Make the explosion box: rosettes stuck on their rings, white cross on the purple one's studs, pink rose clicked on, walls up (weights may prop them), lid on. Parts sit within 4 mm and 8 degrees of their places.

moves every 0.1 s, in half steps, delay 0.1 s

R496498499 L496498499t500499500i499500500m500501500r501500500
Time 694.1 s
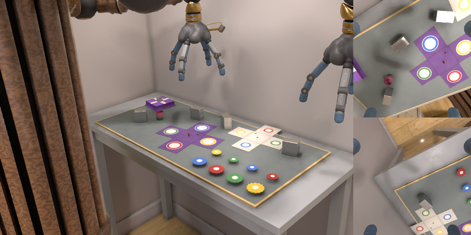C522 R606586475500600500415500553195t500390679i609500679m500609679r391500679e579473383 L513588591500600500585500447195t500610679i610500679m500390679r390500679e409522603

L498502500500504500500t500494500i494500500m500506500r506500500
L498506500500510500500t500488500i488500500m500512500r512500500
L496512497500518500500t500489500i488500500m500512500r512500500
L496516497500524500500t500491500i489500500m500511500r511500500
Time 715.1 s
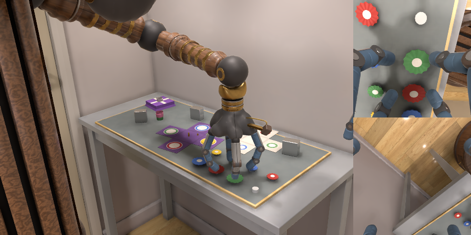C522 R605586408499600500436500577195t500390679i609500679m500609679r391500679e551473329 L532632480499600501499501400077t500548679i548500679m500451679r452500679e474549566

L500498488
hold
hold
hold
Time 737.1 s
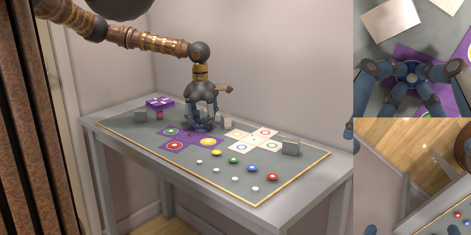C522 R605586408500600500436500577195t500390679i609500679m500609679r391500679e551473329 L516639575500600500549500413025t500521678i523500678m500476678r477500679e418544601

Lr502500499
Li499500500r501500500
Lt500501500i501500500m500499500r500500501
Lt500502500i502500500m500498500r499500500
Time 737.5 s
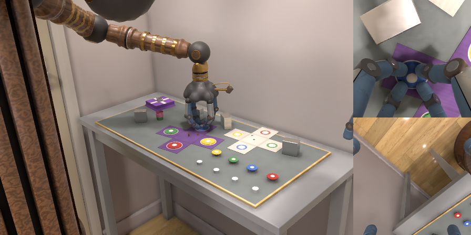C522 R605586408499600500436500577195t500390679i609500679m500609679r391500679e551473329 L516639575500600500549500413025t500521678i523499679m500476678r477500679e418544601

Lt500503500i503500500m500498500r498500500
Lt500503500i503500500m500497500r496500500
Lt500507500i506500500m500494500r493500500
Lt500507501i507500500m500494501r493500500
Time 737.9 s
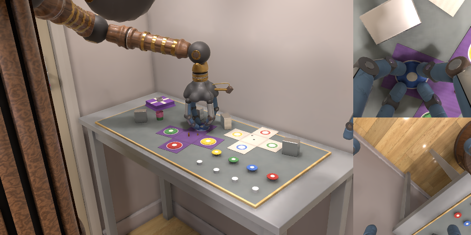C522 R605586408499600500436500577195t500390679i609500679m500609679r391500679e551473329 L516639575500600500549500413031t500524678i526499678m500473678r474500679e418544601

Lm500497501r493500500
Li502501501r497500501
Lt500502501r499500501
L498492500r501500500
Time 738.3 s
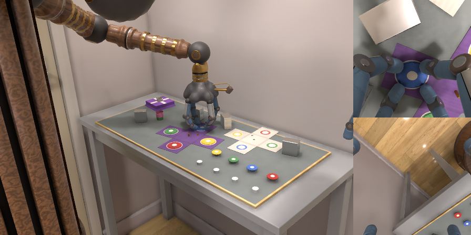C522 R605586408499600500436500577195t500390679i609500679m500609679r391500679e551473329 L516639574500600500549500413041t500530678i532500678m500469678r468500679e418544601

L496486499i499500500
L486486496i499500500r501500500
L475490489
L470496484
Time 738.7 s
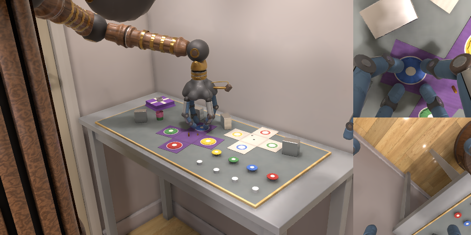C522 R605586408499600500436500577195t500390679i609500679m500609679r391500679e551473329 L514637574500600500549500413042t500531679i531500679m500469679r468500679e417543602

L468504484
L477512489
L491516495e497516494
hold
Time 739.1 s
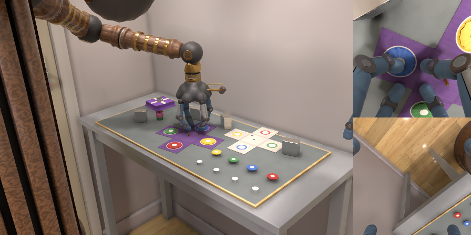C522 R605586408500600500436500577195t500390679i609500679m500609679r391500679e551473329 L509638571500600500549500413042t500531679i531500679m500469679r469500679e412544602

hold
Li501500501
hold
L496502499t500503500i505500501m500497500r498500500
L496488497t500508500i512500501m500492500r492500500
L499470490t500509500i515500501m500490500r491500500
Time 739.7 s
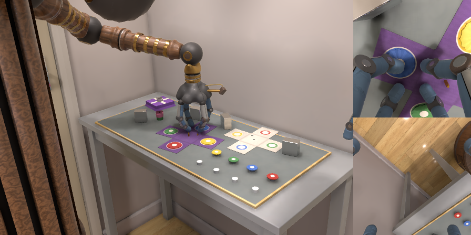C522 R605586408500600500436500577195t500390679i609500679m500609679r391500679e551473329 L509638571500600500549500413043t500532679i530500678m500469679r468500679e412545602

L509462465i509500500
L514468437i502500500
L519482420i498500500
L522494412e555520479
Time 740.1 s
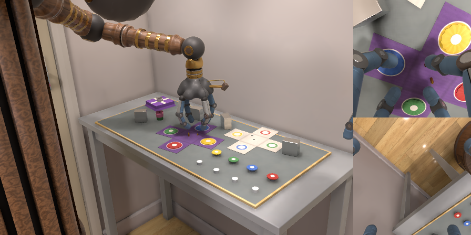C522 R605586408500600500436500577195t500390679i609500679m500609679r391500679e551473329 L511632563500600500549500413062t500541679i543500679m500459679r460500679e416543602

L524500410e558526473
L524500410e560522472
L522500410e563520470
L522500408e563520468
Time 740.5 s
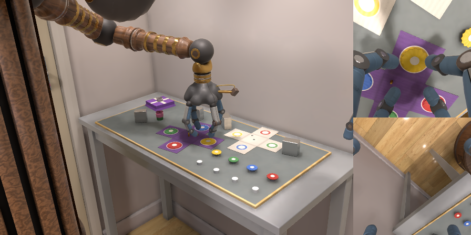C522 R605586408500600500436500577195t500390679i609500679m500609679r391500679e551473329 L517631543499600500549500413062t500541679i541500679m500459679r460500679e428547597

L522498412e561518466
L519498418e557516465
L514500437e544512472
L509500461e529508480
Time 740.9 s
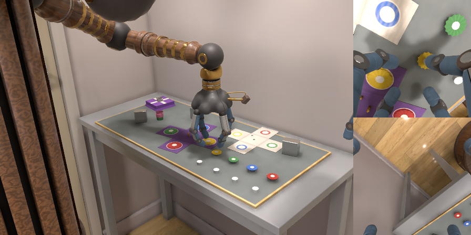C522 R605586408500600500436500577195t500390679i609500679m500609679r391500679e551473329 L522631524499600500549500413062t500541679i541500679m500459679r460500679e442551589

L502498482
hold
hold
hold
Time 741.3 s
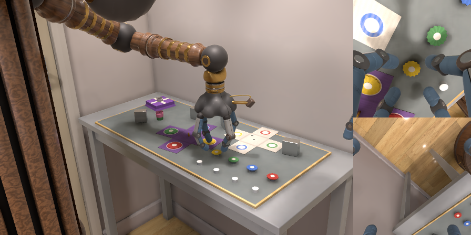C522 R605586408500600500436500577195t500390679i609500679m500609679r391500679e551473329 L524631518500600500549500413062t500541679i541500679m500459679r460500679e446552587

L498514500500502498500t500497500i496500500m500502500r503500500
L498528500t500491500i491500500m500508500r509500500
L498526502t500487500i487500500m500511500r513500500
L498518502t500487500i487500500m500512500r513500500
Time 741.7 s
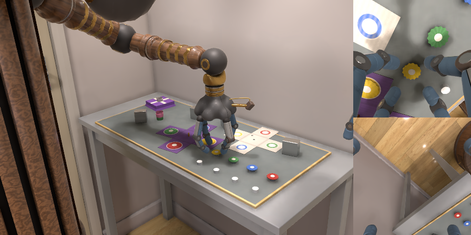C522 R605586408499600500436500577195t500390679i609500679m500609679r391500679e551473329 L524635518500600500548500413056t500537679i537500679m500461679r462500679e445553586

L498510502t500487499i487500499m500512500r513500499
Lt500488499i487500499m500512500r513500499
Lt500495500i494500500m500512500r506500500
Lt500501499i499500499m500506499r500500499
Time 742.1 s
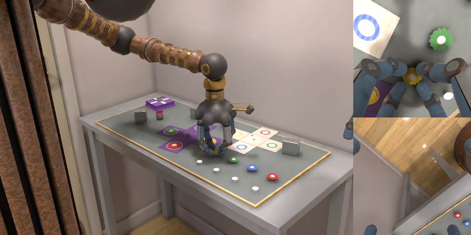C522 R605586408500600500436500577195t500390679i609500679m500609679r391500679e551473329 L524637518500600500549500413026t500521679i523500679m500475679r477500680e445554586

Lt500497498i495501497m500503497r506500497
Lt500495498i493500497m500503497r507500497
Li495500498
Lt500497499i495500498m500503499
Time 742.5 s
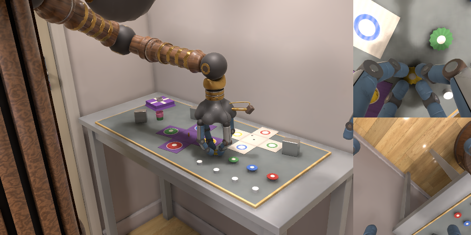C522 R605586408500600500436500577195t500390679i609500679m500609679r391500679e551473329 L524637518500600500549500413020t500519678i520500679m500479678r479500679e445554586

Lr505500498
Lm500502499
hold
hold
L506492513500494500500
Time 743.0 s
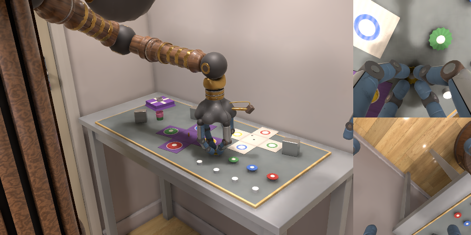C522 R605586408500600500436500577195t500390679i609500679m500609679r391500679e551473329 L524637518500600500549500413016t500516677i518500678m500481678r481500678e445554586

L516484528500484500500
L533486555500470500500
L546492577500458500500e496504499
L553496588500452498500
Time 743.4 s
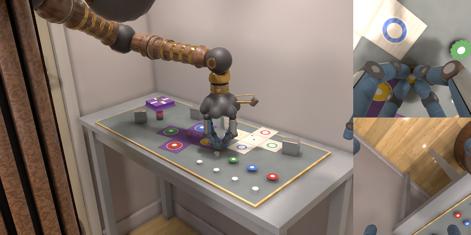C522 R605586408499600500436500577195t500390679i609500679m500609679r391500679e551473329 L530635527500600500563500422015t500516677i518500678m500482677r481501679e445553587

L553498590500452498500
L553498590500452498500
L551498584500454498500
L540496564502464498500
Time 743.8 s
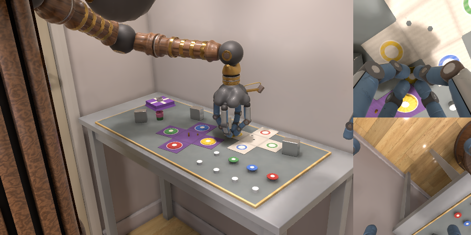C522 R605586408500600500436500577195t500390679i609500679m500609679r391500679e551473329 L542635547500600499587500451015t500516677i518500678m500482677r482500679e445553587

L525496542502476498500
L509498521
hold
hold
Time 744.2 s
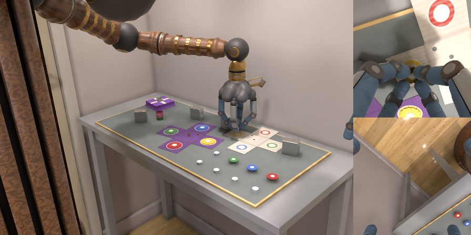C522 R605586408499600500436500577195t500390679i609500679m500609679r391500679e551473329 L547635555500600500593500464015t500516677i518500678m500482677r482500679e447552586

L498498500
L498500500500498500500
L498508500e503512490
L498516500
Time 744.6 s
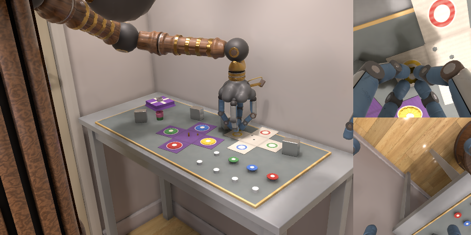C522 R605586408500600500436500577195t500390679i609500679m500609679r391500679e551473329 L547635555500600500594500465015t500516677i518500678m500482677r482500679e447552586

L498518500
L498516498
L498510498
hold
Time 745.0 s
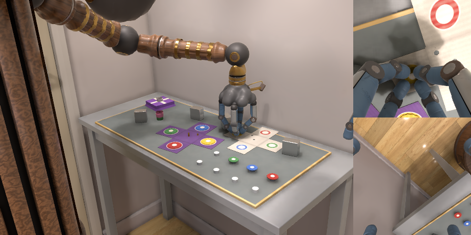C522 R605586408500600500436500577195t500390679i609500679m500609679r391500679e551473329 L547639555500600500594500465015t500516677i518500678m500482677r482500678e447554584

hold
hold
Lt500501500i499500499m499500500r502500499
Lt500504501i502500500m500497501r498500500
Lt500506502i505500501m500496502r496500501
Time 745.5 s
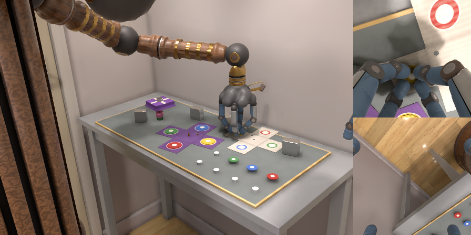C522 R605586408500600500436500577195t500390679i609500679m500609679r391500679e551473329 L547639555500600500594500465015t500516677i518500678m500482677r482500678e447554584

Lr495500501
hold
Lt500501500r499500500
L498492500m500499500
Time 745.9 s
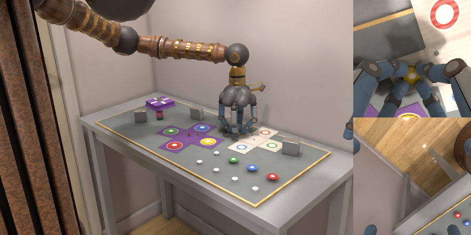C522 R605586408499600500436500577195t500390679i609500679m500609679r391500679e551473329 L547639555500600500594500465024t500522679i522500679m500478679r478500679e447555584

L496486499
L493484493
L490490485
L489498476
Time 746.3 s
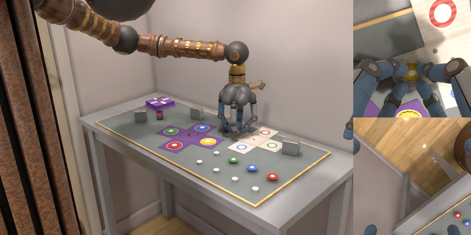C522 R605586408499600500436500577195t500390679i609500679m500609679r391500679e551473329 L547637554500600500594500465025t500522679i523500679m500478679r477500679e447554585

L489504476
L492510485
L495514493
hold
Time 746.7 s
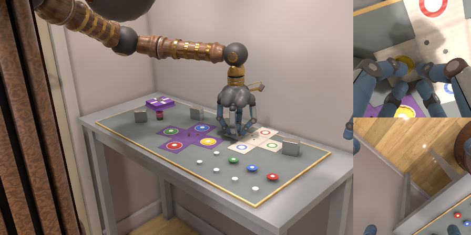C522 R605586408499600500436500577195t500390679i609500679m500609679r391500679e551473329 L545638550500600500594500465025t500522679i523500679m500478679r477500679e447555584

L496504499
hold
hold
L498494486t500506500i507500501m500494500r494500500
L498486469t500511500i515500501m500489500r489500500
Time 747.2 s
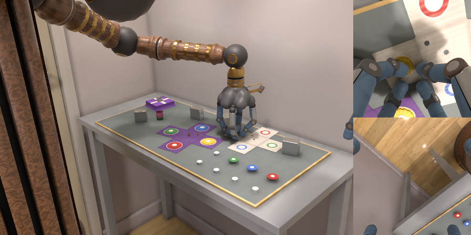C522 R605586408500600500436500577195t500390679i609500679m500609679r391500679e551473329 L545638550500600500594500465025t500522679i522500678m500478679r477500679e447555584

L500484443t500516500i518500500m500484500r484500500
L501486419t500513500m500486500r486500500
L502490407i507500500
L503490406e539514463
